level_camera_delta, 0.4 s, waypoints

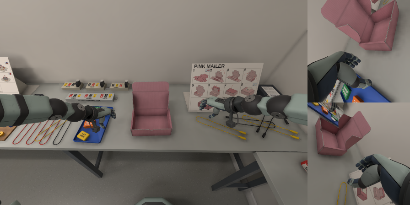R 250 472 374, -10 98 15, -61 -18 78, 40, tips 13 13 105, 17 65 105, 3 66 105, -10 66 102. L -229 539 365, 0 100 0, -50 0 -87, 58, tips 13 -4 104, 17 -75 105, 3 -75 105, -10 -76 102. Base. Head 0 47. Camera 1447, 0 73 68, 100 0 0

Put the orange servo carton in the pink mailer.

R500500500500500500501t500500500i500500500m500500500r499500500 L390512531500444500501t500501500i500500500m500500500r500500500 B500500500
